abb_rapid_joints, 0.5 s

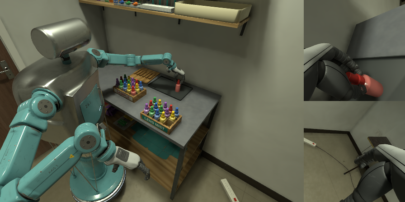R joints 36 72 -11 130 65 -87 41, 438 -349 200, 0 0 -100, 100 0 0, 96, tips 15 -12 123, 21 106 124, 4 106 125. L joints 59 53 -38 72 49 -66 22, 616 475 87, 0 1 -100, -97 -24 0, 18, tips 15 -29 124, 24 -62 126, 7 -62 126. Torso joints 302. Base. Camera 548 -621 752, -10 78 -62, 99 14 1
T_ROB_R: MoveAbsJ [36.3,72.5,-10.7,129.9,64.6,-87.1,40.9], vmax, fine, tool0;
T_ROB_R: g_MoveTo 96.0;
T_ROB_R: Set_thumb [15.0,-12.0,123.1];
T_ROB_R: Set_index [21.2,105.6,124.3];
T_ROB_R: Set_middle [4.0,106.3,125.3];
T_ROB_L: MoveAbsJ [58.7,52.7,-37.8,72.5,48.6,-66.0,21.9], vmax, fine, tool0;
T_ROB_L: g_MoveTo 17.8;
T_ROB_L: Set_thumb [15.0,-29.1,124.5];
T_ROB_L: Set_index [24.0,-61.8,125.6];
T_ROB_L: Set_middle [6.7,-62.0,125.9];
Set_torso [301.7];
Set_base [0.0,0.0,0.0];

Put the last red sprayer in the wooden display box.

T_ROB_R: MoveAbsJ [36.2,72.5,-10.6,130.0,64.6,-87.1,40.9], vmax, fine, tool0;
T_ROB_L: MoveAbsJ [61.9,53.5,-36.9,74.6,49.6,-70.8,21.7], vmax, fine, tool0;
T_ROB_L: g_MoveTo 0.8;
T_ROB_L: Set_thumb [17.1,-51.8,116.9];
T_ROB_L: Set_index [21.7,-50.9,122.3];
T_ROB_L: Set_middle [5.5,-51.1,121.1];
